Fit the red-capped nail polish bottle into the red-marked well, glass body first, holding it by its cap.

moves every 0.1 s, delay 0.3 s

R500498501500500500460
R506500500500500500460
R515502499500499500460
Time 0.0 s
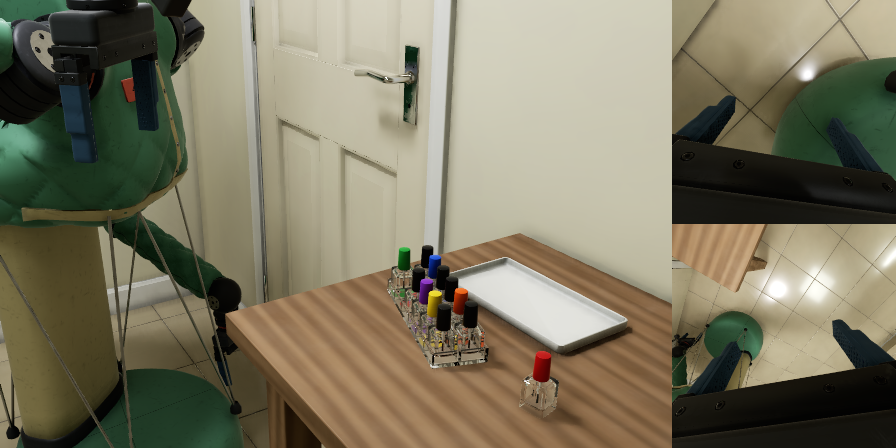C522 R443551423500600500476500403110e318486427 L434764640515599495456502410110e328653698

R528505497500498500460
R539509494500498500464
R544511494500497500500 L500499501
R543510495e542525472
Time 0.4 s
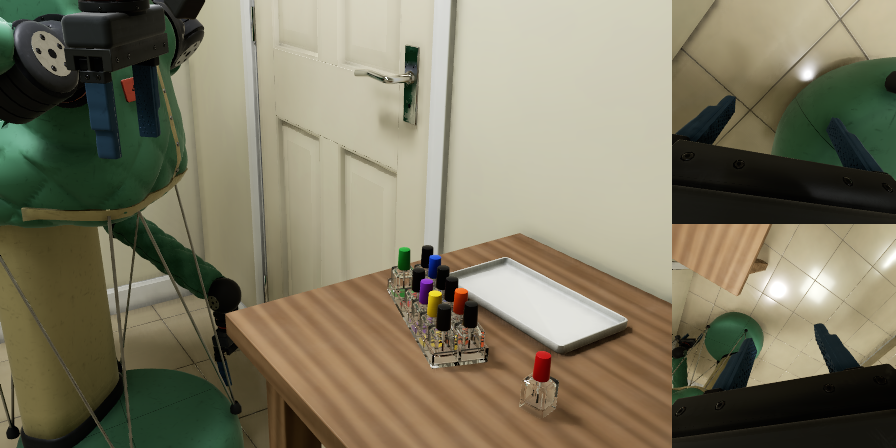C522 R449552422500600500477500403062e325487423 L434765640515599495456502410110e328653698

R540508495499498499500e539539469
R536508495499498499500e535536474
R533508495500498499500e534514486
R532507496500498500500e533494496 L500499500
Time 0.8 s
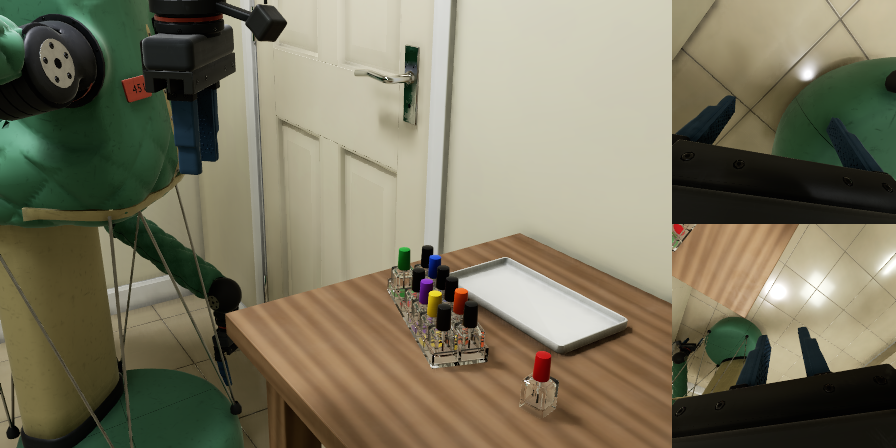C522 R468557420499600500480500402034e343497411 L434764640515599495456502410110e328653698

R535507497499497499500e535485501
R539509496499497499500 L500500500
R541511494500497499500
R544513493500497499500
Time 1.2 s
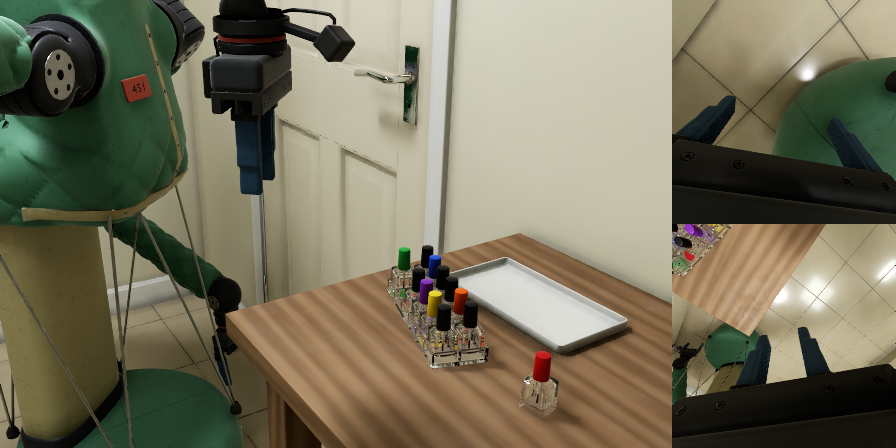C522 R482561417499600500484500401034e358497408 L434764640515599495456502410110e328653698

R547514493500497499500
R548515493500497499500
R548516493500497499500
R549517493500497499500
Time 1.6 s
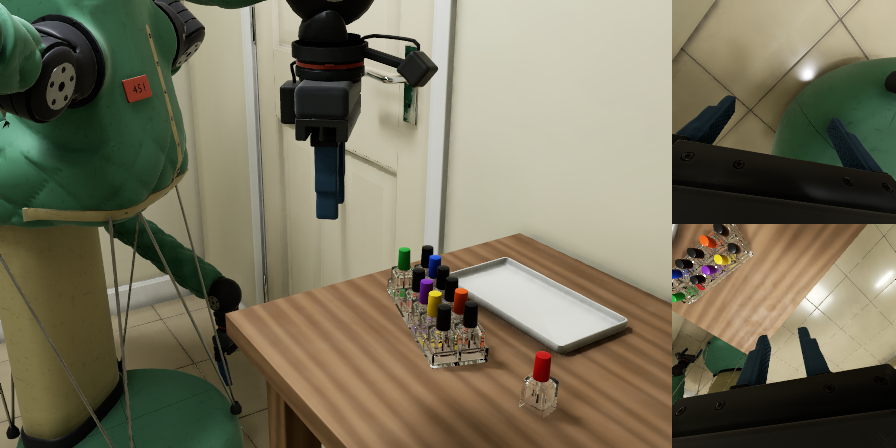C522 R501568414499600500488500401034e378490411 L434764640515599495456502410110e328653698

R549518493499497499500
R548519493499497499500
R548520493499497499500
R548522493500497499500
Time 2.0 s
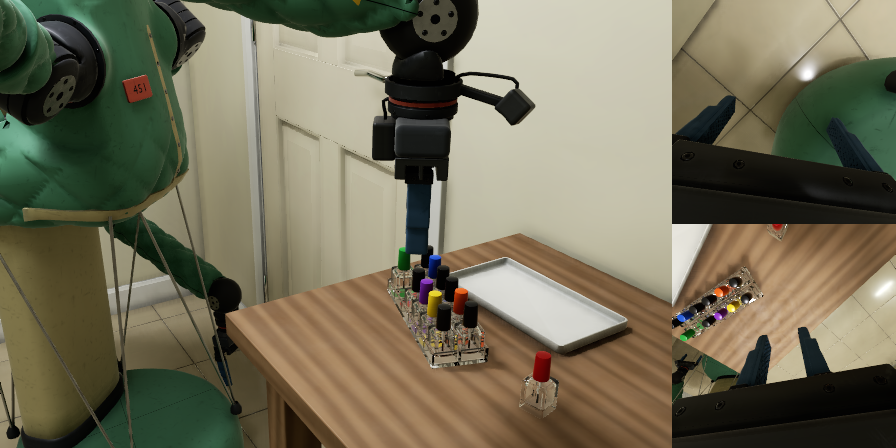C522 R522576411499600500492500400034e401488414 L434765640515599495456502410110e328653698

R545523494500497499500
R538522495499497499500
R530518496499497499500
R521512497
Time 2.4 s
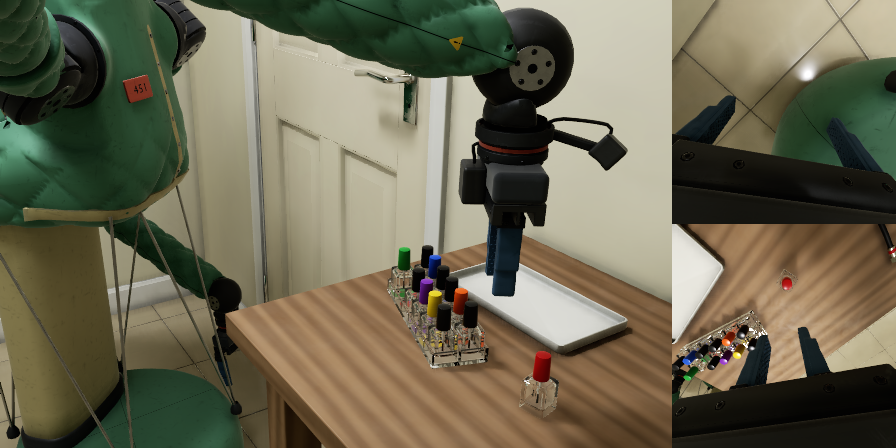C522 R542586408499600501497501400034e423493419 L434765640515599495456502410110e328653698

R512506499
R505501500
hold
hold
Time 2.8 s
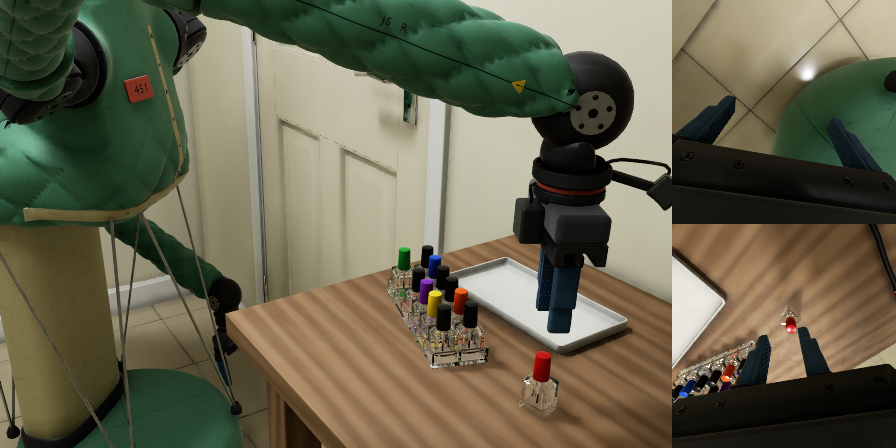C522 R552593406499600500499500400034e433498421 L434764640515599495456502410110e328653698

R499498501
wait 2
R498497502
R498496502
hold
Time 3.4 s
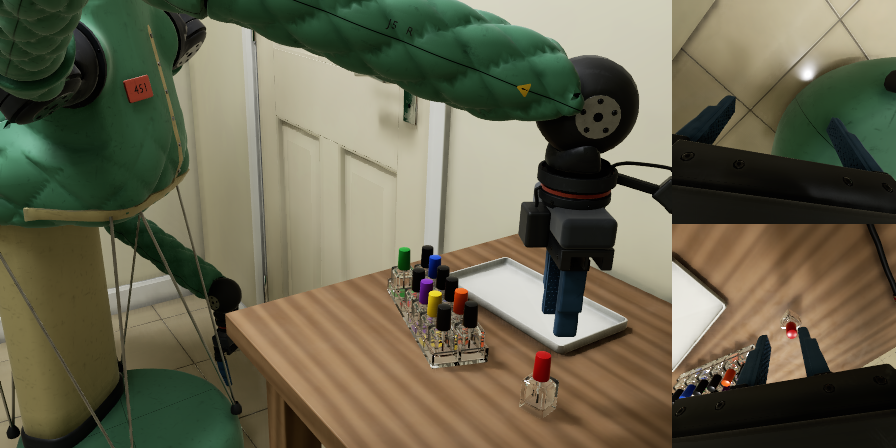C522 R553593406500600500499500400034e434498422 L434764640515599495456502410110e328653698

hold
R498498501
R496498499
R493499496
R491504495500501500500
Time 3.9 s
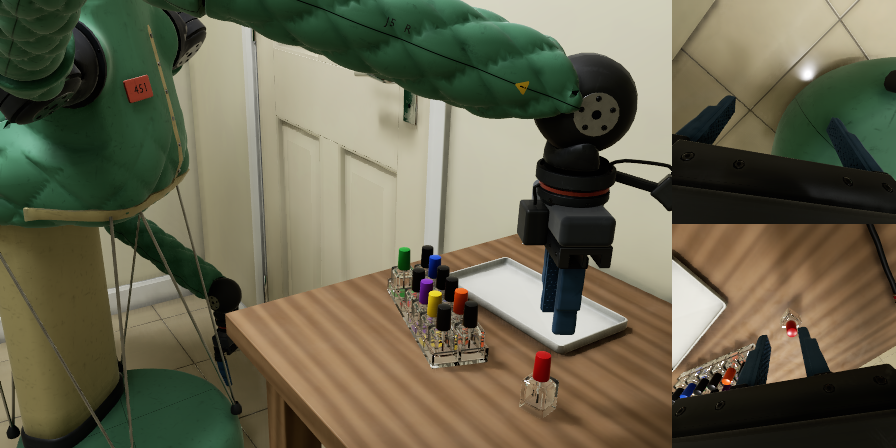C522 R553593406500600500499500400034e433498422 L434764640515599495456502410110e328653698

R492510496500502500500e501504498
R496515498500502500500
R499516501500502500500
R499516501500502500500
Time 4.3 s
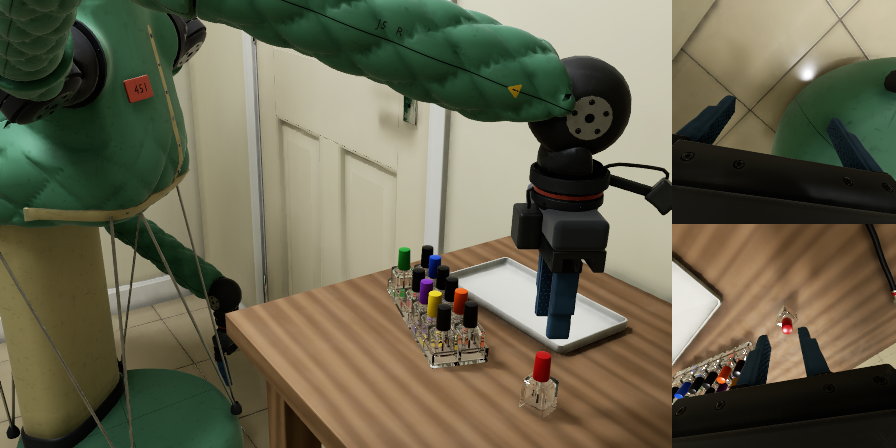C522 R550594404500600500498500400034e431499420 L434764640515599495456502410110e328653698

R499515501
R499512501499501500500
R499508501499501500500
R499504502
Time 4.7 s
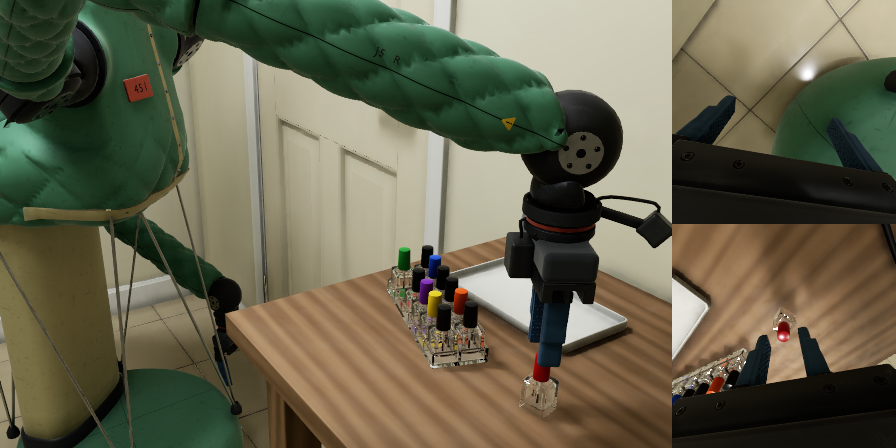C522 R549602404500600500495500400034e433501420 L434765640515599495456502410110e328653698

R499502501
hold
hold
hold
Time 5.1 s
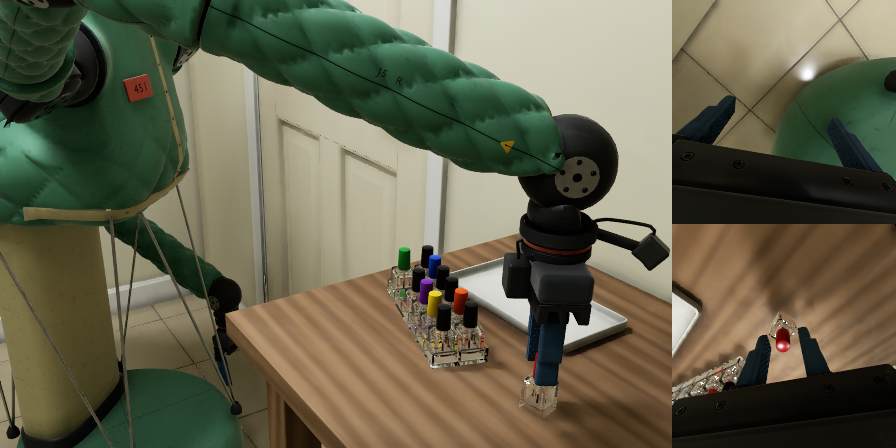C522 R549606404500600500495500400034e434502420 L434764640515599495456502410110e328653698

hold
R499498501500500500466
hold
hold
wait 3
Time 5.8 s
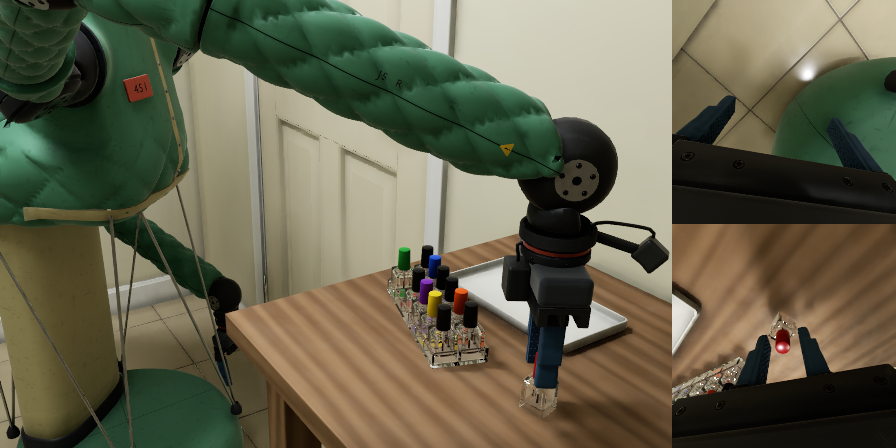C522 R549606404500600500495500400018e434502420 L434764640515599495456502410110e328653698

hold
R500493501
R500488501
R499484502
R499483502
R499486501
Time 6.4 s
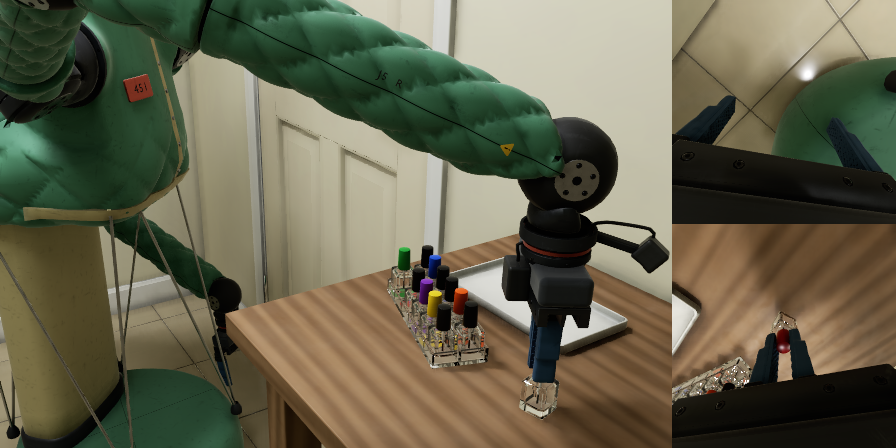C522 R549605404500600500495500400015e433502420 L434764640515599495456502410110e328653698

R499491501
R499495501
hold
hold
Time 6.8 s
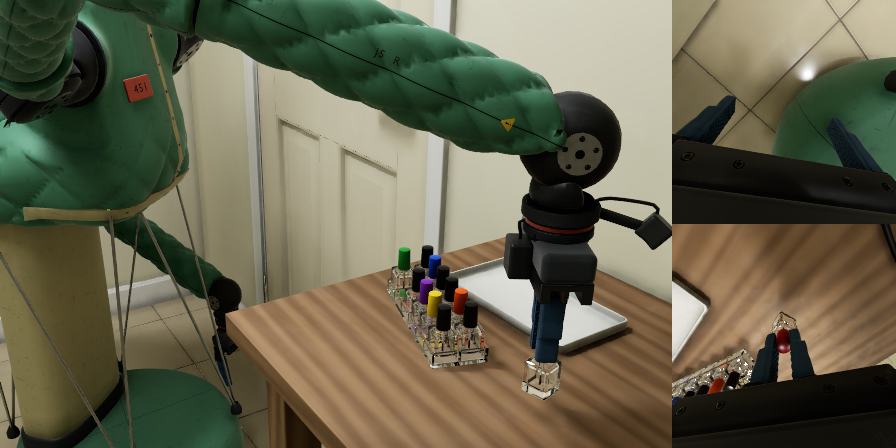C522 R549600404500600500495500400015e432500420 L434764640515599495456502410110e328653698

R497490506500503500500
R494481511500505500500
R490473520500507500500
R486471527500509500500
